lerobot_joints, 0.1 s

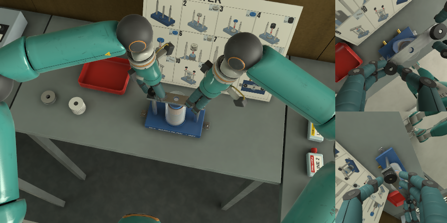R joints 108 63 -56 103 106 -92 -78, 488 -103 172, 2 25 -97, -82 55 13, 33, tips 0 -25 146, 12 25 146, -12 25 147. L joints 126 49 -78 91 -69 88 -65, 498 22 165, -1 -12 -99, -71 -70 9, 19, tips 0 20 145, 12 -17 146, -12 -17 146. Torso joints 408. Base. Camera 116 -65 905, 40 5 -91, 13 -99 0
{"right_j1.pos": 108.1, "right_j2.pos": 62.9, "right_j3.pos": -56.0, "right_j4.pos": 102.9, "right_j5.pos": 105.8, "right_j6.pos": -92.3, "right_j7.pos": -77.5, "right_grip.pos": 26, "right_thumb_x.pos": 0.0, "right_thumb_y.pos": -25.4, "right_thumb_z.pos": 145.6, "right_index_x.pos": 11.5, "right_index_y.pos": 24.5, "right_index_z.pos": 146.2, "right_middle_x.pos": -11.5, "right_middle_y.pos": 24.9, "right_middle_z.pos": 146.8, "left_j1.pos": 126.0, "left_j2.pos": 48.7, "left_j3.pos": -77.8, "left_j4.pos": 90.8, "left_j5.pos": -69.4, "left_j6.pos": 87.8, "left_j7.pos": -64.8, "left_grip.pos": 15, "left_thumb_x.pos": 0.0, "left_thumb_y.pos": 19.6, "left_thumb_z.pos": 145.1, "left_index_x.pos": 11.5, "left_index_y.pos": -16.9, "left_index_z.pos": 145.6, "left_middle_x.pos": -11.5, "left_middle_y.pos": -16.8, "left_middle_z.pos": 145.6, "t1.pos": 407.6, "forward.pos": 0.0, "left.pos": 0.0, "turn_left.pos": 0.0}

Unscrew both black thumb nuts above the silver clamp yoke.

{"right_j1.pos": 109.9, "right_j2.pos": 63.9, "right_j3.pos": -59.1, "right_j4.pos": 103.1, "right_j5.pos": 106.9, "right_j6.pos": -90.3, "right_j7.pos": -49.5, "right_grip.pos": 27, "right_thumb_x.pos": 0.0, "right_thumb_y.pos": -26.2, "right_thumb_z.pos": 145.4, "right_index_x.pos": 11.5, "right_index_y.pos": 24.3, "right_index_z.pos": 146.1, "right_middle_x.pos": -11.5, "right_middle_y.pos": 25.3, "right_middle_z.pos": 146.1, "left_j1.pos": 127.7, "left_j2.pos": 49.0, "left_j3.pos": -80.9, "left_j4.pos": 90.6, "left_j5.pos": -67.7, "left_j6.pos": 85.9, "left_j7.pos": -37.3, "left_grip.pos": 4, "left_thumb_x.pos": 0.0, "left_thumb_y.pos": -6.1, "left_thumb_z.pos": 132.7, "left_index_x.pos": 11.5, "left_index_y.pos": 1.6, "left_index_z.pos": 138.8, "left_middle_x.pos": -11.5, "left_middle_y.pos": 1.0, "left_middle_z.pos": 138.7, "t1.pos": 408.9, "forward.pos": 0.1, "left.pos": 0.0, "turn_left.pos": 0.0}
